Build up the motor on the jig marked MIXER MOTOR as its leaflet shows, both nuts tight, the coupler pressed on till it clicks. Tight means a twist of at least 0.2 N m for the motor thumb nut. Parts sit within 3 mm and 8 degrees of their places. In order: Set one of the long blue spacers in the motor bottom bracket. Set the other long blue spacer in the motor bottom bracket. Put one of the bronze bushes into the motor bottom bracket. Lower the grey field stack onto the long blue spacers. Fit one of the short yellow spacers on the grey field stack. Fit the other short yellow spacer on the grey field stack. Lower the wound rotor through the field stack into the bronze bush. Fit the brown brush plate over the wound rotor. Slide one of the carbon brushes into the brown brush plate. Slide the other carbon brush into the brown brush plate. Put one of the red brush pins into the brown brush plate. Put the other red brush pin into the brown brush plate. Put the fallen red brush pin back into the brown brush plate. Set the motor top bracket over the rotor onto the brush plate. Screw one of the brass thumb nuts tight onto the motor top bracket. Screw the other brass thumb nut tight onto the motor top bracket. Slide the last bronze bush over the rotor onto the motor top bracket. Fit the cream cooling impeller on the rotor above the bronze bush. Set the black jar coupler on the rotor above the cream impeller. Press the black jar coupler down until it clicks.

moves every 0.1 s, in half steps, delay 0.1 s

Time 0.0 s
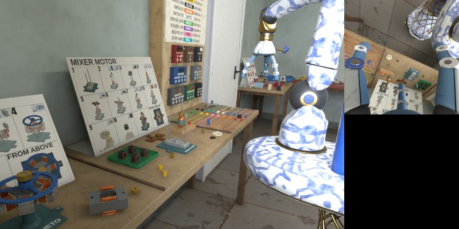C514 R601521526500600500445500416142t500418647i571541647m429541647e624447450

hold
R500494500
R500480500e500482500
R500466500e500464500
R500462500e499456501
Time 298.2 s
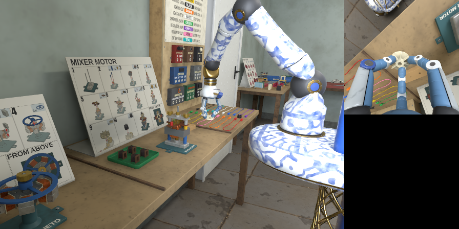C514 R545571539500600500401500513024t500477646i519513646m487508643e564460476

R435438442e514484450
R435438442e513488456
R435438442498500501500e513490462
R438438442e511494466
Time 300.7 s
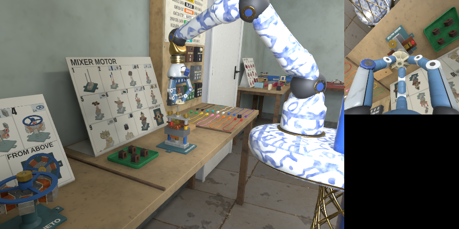C514 R508547507504600494401505514025t500477646i519513646m486509644e562462457

R497510500
R499510498
R500510500
R500510500
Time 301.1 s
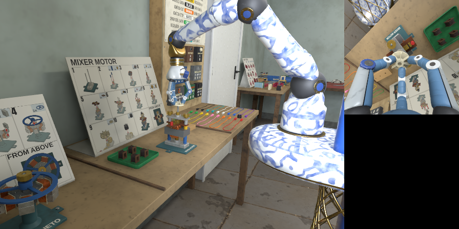C514 R507550507504600494401505514025t500477646i519513646m486509644e561463457

R500512500
R500512500
R500510500
R500506500
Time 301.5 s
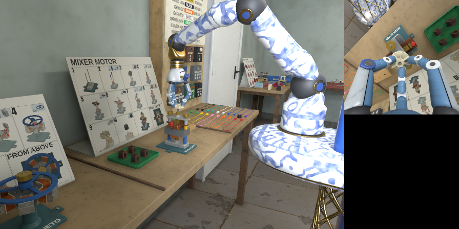C514 R507552507504600494401505514025t500477646i519513646m486509644e560463457

hold
R501500502
hold
hold
R500510500
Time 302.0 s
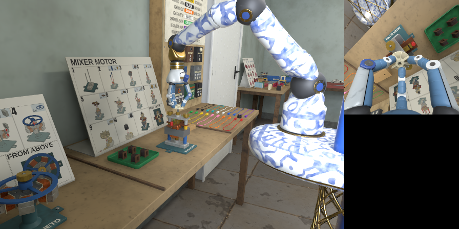C514 R507553507504600494401505514025t500477646i519513646m486509644e560464457

R500518500
R500520500
R500518500
hold
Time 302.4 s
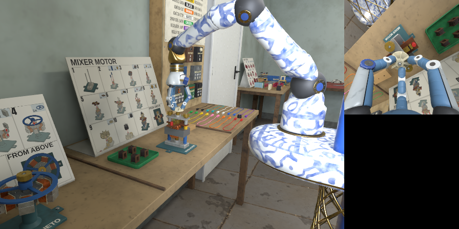C514 R507556507504600494401505514025t500477646i519513646m486509644e559465457

hold
hold
R500500500m502498499
R500502500499500498500t500502499i497496498m498500500
Rt500495500i504501500m491505502
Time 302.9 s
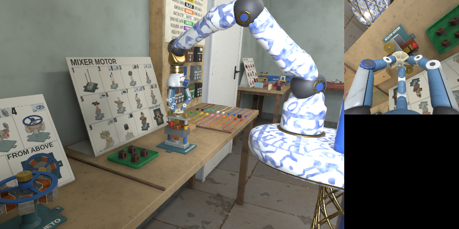C514 R507557507504600494401505514025t500477646i519513646m486509644e559465458

Rt500491501i509503501m486508503
Rt500490501i511504501m485508503
R502498499t500491501i511504501m486508503
R500482500501500502500t500496500i505502500m493504501
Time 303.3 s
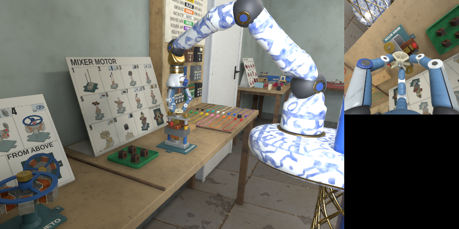C514 R507557507505600493401505514042t500470646i525515646m476514646e558465458

R500460500t500499500i501501500m498501500
R502446499505500503500t500501500i499500500m501499500e522480485
R502442499509500505500
R500450497508500507500
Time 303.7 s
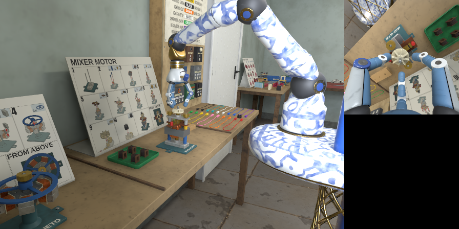C514 R507550507503600495401504514052t500466646i529517647m470517647e561462456

R500462500505500503500
R501480502
hold
hold
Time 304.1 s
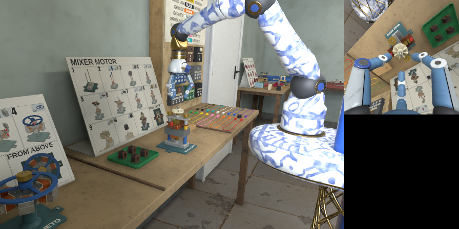C514 R507542507500600500401500514051t500467646i529517647m471517647e566459454

hold
B500499500
B500492500
B500480500
B501466500
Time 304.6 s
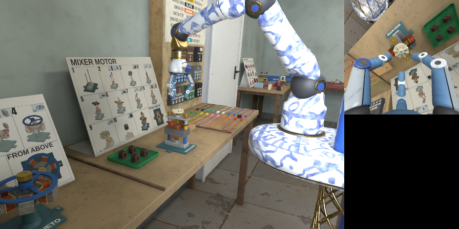C514 R508542507500600500401501514051t500467646i529517647m471517647e566459455

B501455500
B501449500
B501448500
B501452500
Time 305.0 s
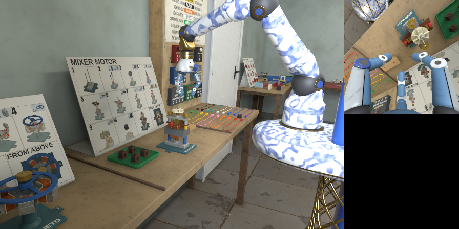C514 R516542523500600500401500514051t500467646i529517647m471517647e575459471

B501460500
B501471500
B501485500
hold
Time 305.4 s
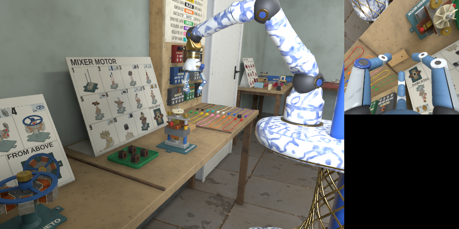C514 R525542540500600499401500514051t500467646i529517647m471517647e583459486

hold
hold
hold
hold
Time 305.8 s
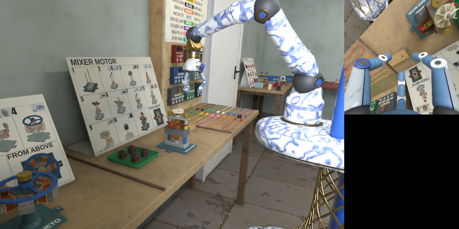C514 R525542539500600500401500514051t500467646i529517647m471517647e583459487

hold
R515506519500496500500t500504500i496498500m504498500
R532514541500492500500t500503500i496498499m504498499
R550520560500490500500t500506498i491495497m509495497
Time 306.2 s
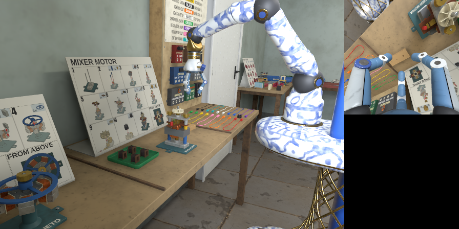C514 R527543542500600500401500512047t500469647i528516647m472516647e583459488

R560524572500488500500t500501500i499499500m502499500
R565528578500486500500t500504499i495497499m505497499e503494539
R567528580502484499500t500499501i502501501m498501501e498500540
R567528580502486499500i502501501e499500544
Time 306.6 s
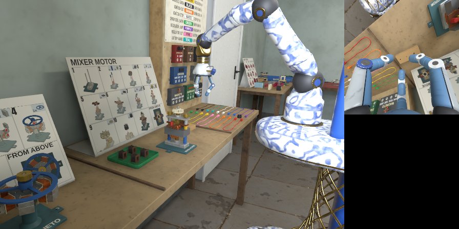C514 R540549557500600499400500502037t500472646i523513646m477513646e585457495

R568528582500486500500e499502550
R569530583500486500500
R568530582502484499500
R567528580502484499500
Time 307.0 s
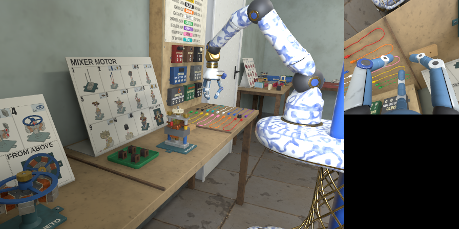C514 R552554572500600499400500493041t500471646i525514647m476514646e585457506

R568528579502486499500
R569528580502486499500e500518561
R568528582502486499500e502522563
R568528582501486502500e505524567
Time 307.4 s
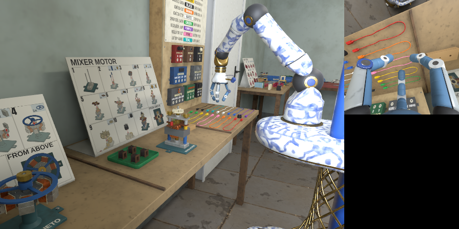C514 R569561591501600499402501480041t500471646i525514647m476514646e585460520

R567528580501484502500
R567528580502484499500
R567528580502486499500
R569528580502486499500
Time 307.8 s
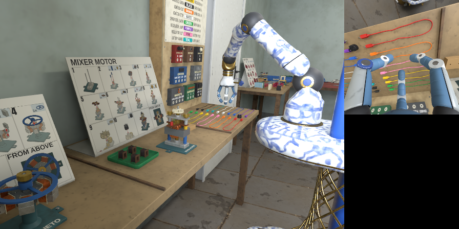C514 R583568608500600499405500469041t500471646i525514647m476514646e587466535

R569528580501486502500e523538571
R567528580501484502500
R567528580502484499500
R567530580502486499500
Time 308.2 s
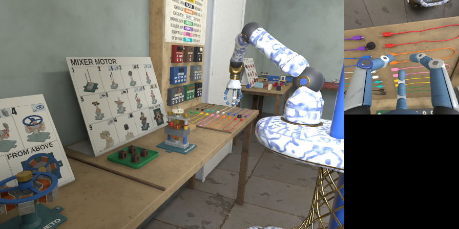C514 R598574625500600499409500459041t500471646i525514647m476514646e593474551

R565532578503486500500
R560538572501486502500e542560562
R552544561501488502500
R532546541502490499500
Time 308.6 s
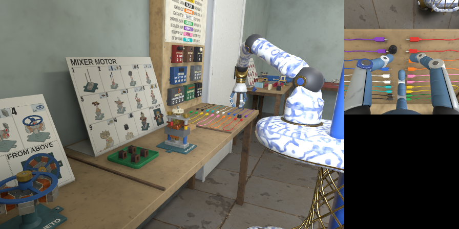C514 R610580639500600499413500451041t500471646i525514647m476514646e602486565

R516542520503494500500
R505524506503498500500
R500508500
hold
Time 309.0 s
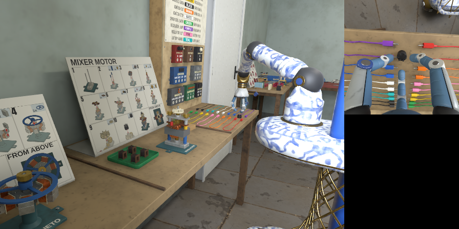C514 R615589645500600500416500446041t500471646i525514647m476514646e606494571

hold
hold
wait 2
R500514500
R500528500
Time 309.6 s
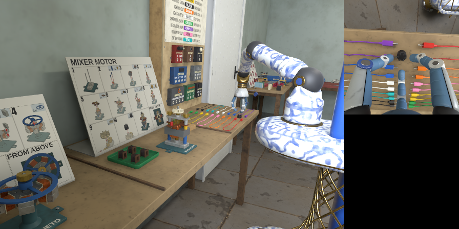C514 R615588645500600500416500447041t500471646i525514647m476514646e606493571

R500534500
R502530499
R502524499
R502518499
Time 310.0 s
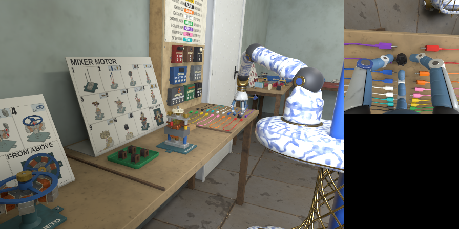C514 R615595645500600500415500447041t500471646i525514647m476514646e606497572

hold
R500502500
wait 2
Rt500505500i496498500m504498500
hold
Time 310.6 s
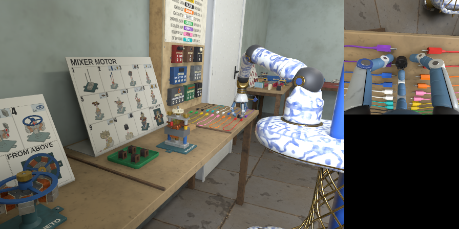C514 R615597645500600500415500447041t500471646i525514647m476514646e606498573

Ri496498500
Rt500505500i496497500m504498500
Rt500504500i496497500m504498500
Rt500504500i496497500
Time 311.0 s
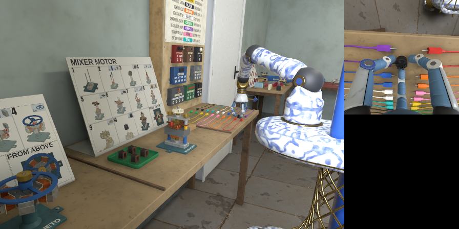C514 R615597645500600500415500447033t500476646i522513647m479512646e606498573

Rt500505500i495498500m504498500
Ri495498500m504498500
Rt500503499i494497498m505497498
Rt500507496i489493494m510494494
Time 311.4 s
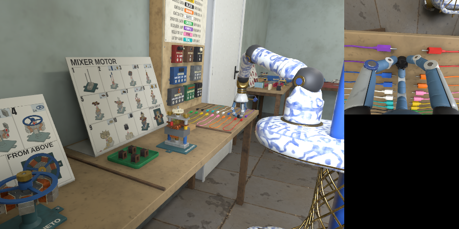C514 R615597645500600500415500447025t500481647i518510648m482511647e606498573

Rt500511494i485491490m515491491
Ri485491491
Ri486492492m514492493
hold
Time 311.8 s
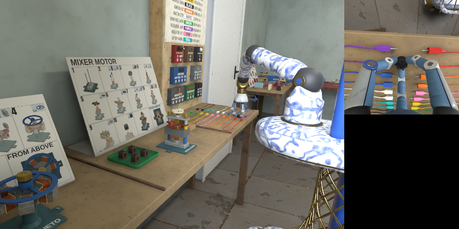C514 R615597645500600500415500447022t500481646i517509646m483510646e606498573

hold
R496474495
R490448488
R473438463500498500500e471444464
R454444439
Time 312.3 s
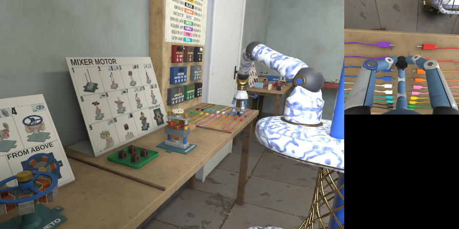C514 R614590643500600500416500446022t500481646i517509646m483510646e606494571

R440454422499498498500
R436462413
R433466413497498500500
R433466413e465448428
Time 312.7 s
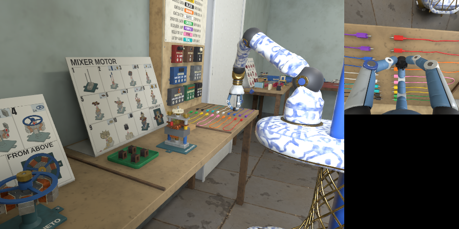C514 R601581627500600501416501445022t500481646i517509646m483510646e597479558

R434466412498498501500e468452425
R434466412498496501500
R434468412
R433468413
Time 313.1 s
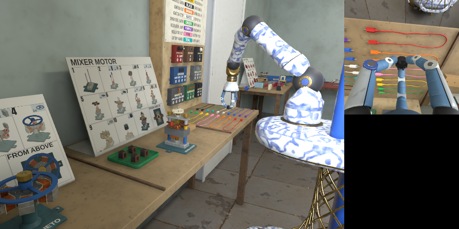C514 R587574608500600500418500443022t500481646i517509646m483510646e591468542

R433468413499498498500
R433468413e490470426
R433468413497498500500e494474428
R433468413e502476432
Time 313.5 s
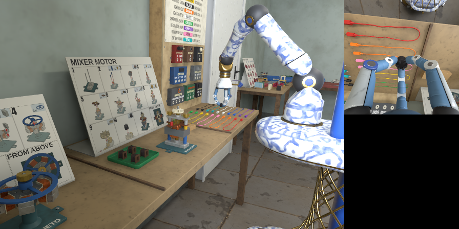C514 R572567590500600500418500442022t500481646i517509646m483510646e588460526

R436466413498498501500e506478437
R434466414498496501500
R434468414
R434470414
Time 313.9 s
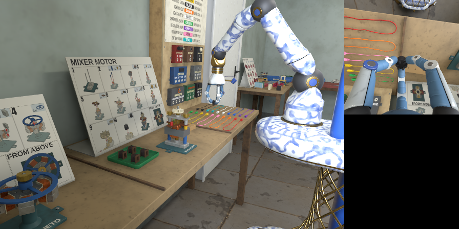C514 R560561574500600500419500441022t500481646i517509646m483510646e589454512

R436468413498498501500
R434468412e505494452
R433468413499498498500e501498453
R434468414499498498500i487492493e500500459
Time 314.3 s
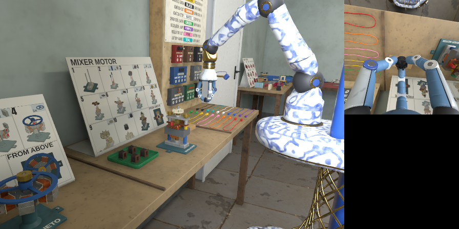C514 R544553553500600500420500440022t500481646i517509646m483510646e591452501

R434466414498496501500e500502462
R436466413
R436468413
R434470414498498501500
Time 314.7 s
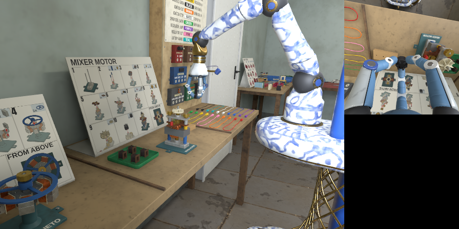C514 R530546534500600500421500438022t500481646i517509646m483510646e591452492

R434470414
R436470413498498501500e479520468
R437480418498498501500
R442498424
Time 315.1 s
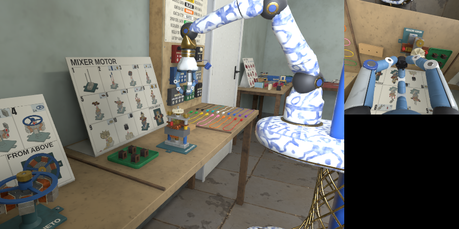C514 R516540516500600499422500437022t500481646i517509646m483510646e588455486

R463522450500498500500
R484536477
R496526495
R501508502498500501500
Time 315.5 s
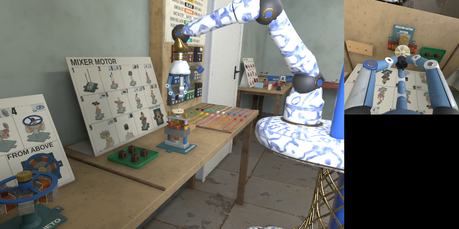C514 R509545507501600500423500437022t500481646i517509646m483510646e583460481

R501500502
hold
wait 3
R500502500
R499506498
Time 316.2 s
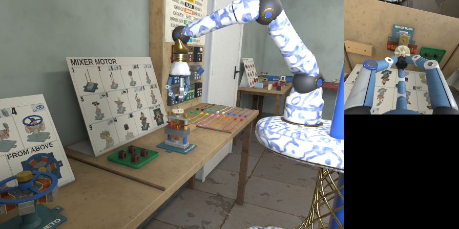C514 R509545507500600499423500437022t500481646i517509646m483510646e583460482

R499510498503500500500
R499510498
R499510498503500500500
R497510500
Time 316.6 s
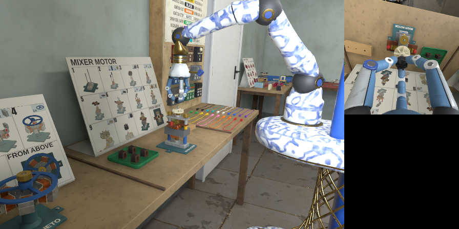C514 R509547507500600500423500437022t500481646i517509646m483510646e582461481

R499510498
R500510500
R500510500
R500512500
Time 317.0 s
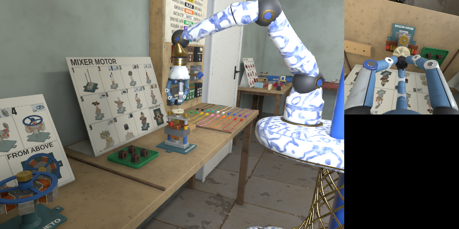C514 R508549507500600501423501437022t500481646i517509646m483510646e582462480

R500512500
R501510502
R500498500
hold
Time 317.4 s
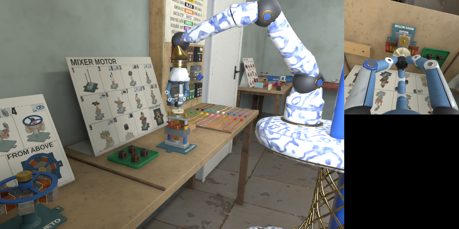C514 R508551507500600501423501437022t500481646i517509646m483510646e581462480

hold
hold
hold
hold
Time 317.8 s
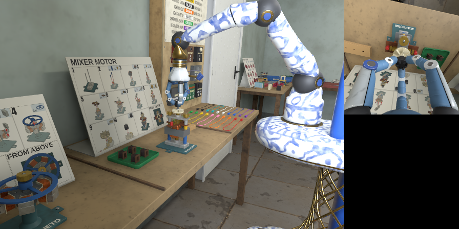C514 R508551507500600501423501437022t500481646i517509646m483510646e581462480

R500498500
R500494500
hold
hold
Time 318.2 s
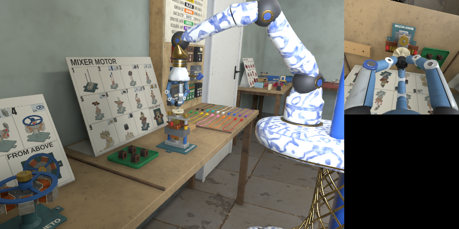C514 R508550507500600501423501437022t500481646i517509646m483510646e581462480

hold
Rt500511495i487493494m513492493
hold
hold
R501500502
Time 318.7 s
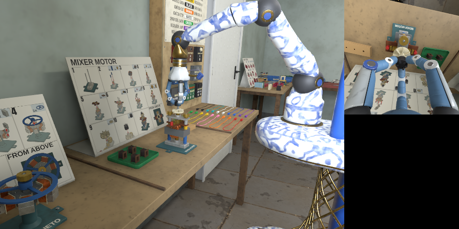C514 R508550507500600501423501437022t500481646i517509646m483510646e581462481

hold
R501500502
R500502500
R500504500
R500508500
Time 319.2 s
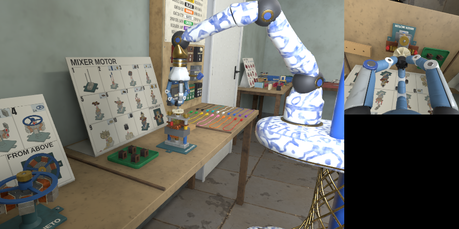C514 R508550507500600501423501437022t500481646i517509646m483510646e581462481

R501508502
R500510500
R500510500
R500510500
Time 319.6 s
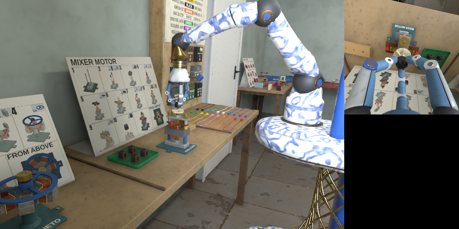C514 R508552507500600501423501437022t500481646i517509646m484510646e581462481

R500506500
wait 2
Rt500506498i493496497m507496497
Rt500501500i499500500m501500500
R500500500t500499500i501500500m499500500
Rt500498500i501501500m499501500
Rt500498500i502501500m498501500
R500500500500498500500t500497500i502501500m498501500
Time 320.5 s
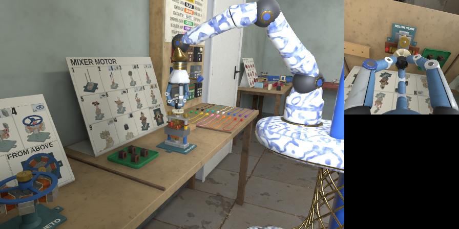C514 R509553507500600501423501437025t500480646i519510647m482511646e581463481

R500492500500488500500m498501500
R500484500499478498500i502501500
R501480502499470498500t500499500i501501500m498501500
R501482502500466500500t500499500i501501500
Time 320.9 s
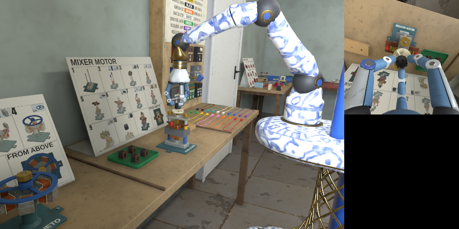C514 R508551507500600501428501430031t500476646i521511647m480512646e581462481

R500482500500466500500
R500484500499468498500
R500490500499480498500i500501500
R501496502500492500500
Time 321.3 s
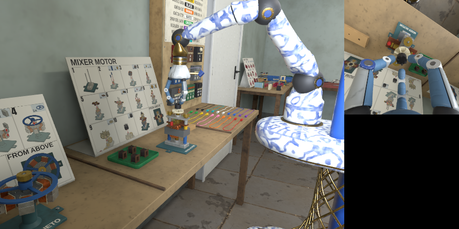C514 R509548507500600500445500417033t500476646i521512647m479512646e582460484

hold
hold
Rt500502500i497498500m501499500
R500502500t500508500i493495500m506496500
Rt500511500i491494500m509494500
